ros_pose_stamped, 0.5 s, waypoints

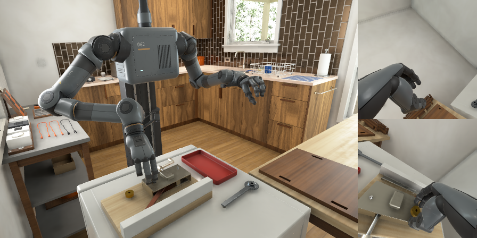R 495 -258 84, 2 2 -100, 97 -23 1, 36, tips 17 20 124, 26 73 125, 6 73 124, -13 40 66. L 508 249 253, 70 -30 -65, -60 25 -76, 36, tips 17 -21 124, 26 -73 125, 6 -73 124, -13 -40 67. Camera 1046 -506 482, -78 53 -33, 57 82 -4
right_pose: {position: {x: 0.4948, y: -0.2576, z: 0.0841}, orientation: {x: -0.784, y: -0.621, z: -0.012, w: 0.002}}
right_gripper: {position: 0.0361}
right_thumb: {thumb_x: 0.0171, thumb_y: 0.0203, thumb_z: 0.1239}
right_index: {index_x: 0.0259, index_y: 0.0733, index_z: 0.1246}
right_middle: {middle_x: 0.0056, middle_y: 0.0725, middle_z: 0.1244}
right_ring: {ring_x: -0.0131, ring_y: 0.0404, ring_z: 0.0662}
left_pose: {position: {x: 0.5083, y: 0.2489, z: 0.2533}, orientation: {x: -0.500, y: 0.757, z: -0.351, w: 0.230}}
left_gripper: {position: 0.0358}
left_thumb: {thumb_x: 0.0166, thumb_y: -0.0207, thumb_z: 0.1238}
left_index: {index_x: 0.0259, index_y: -0.0728, index_z: 0.1249}
left_middle: {middle_x: 0.0056, middle_y: -0.0731, middle_z: 0.1243}
left_ring: {ring_x: -0.0131, ring_y: -0.0403, ring_z: 0.0666}

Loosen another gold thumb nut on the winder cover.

right_pose: {position: {x: 0.4970, y: -0.2577, z: 0.0799}, orientation: {x: -0.967, y: -0.256, z: -0.012, w: 0.000}}
right_thumb: {thumb_x: 0.0172, thumb_y: 0.0204, thumb_z: 0.1239}
right_index: {index_x: 0.0259, index_y: 0.0735, index_z: 0.1244}
right_middle: {middle_x: 0.0056, middle_y: 0.0727, middle_z: 0.1245}
right_ring: {ring_x: -0.0133, ring_y: 0.0406, ring_z: 0.0661}
left_pose: {position: {x: 0.5086, y: 0.2490, z: 0.2530}, orientation: {x: -0.500, y: 0.757, z: -0.351, w: 0.230}}
left_thumb: {thumb_x: 0.0168, thumb_y: -0.0213, thumb_z: 0.1238}
left_index: {index_x: 0.0259, index_y: -0.0726, index_z: 0.1249}
left_middle: {middle_x: 0.0056, middle_y: -0.0737, middle_z: 0.1243}
left_ring: {ring_x: -0.0132, ring_y: -0.0402, ring_z: 0.0667}
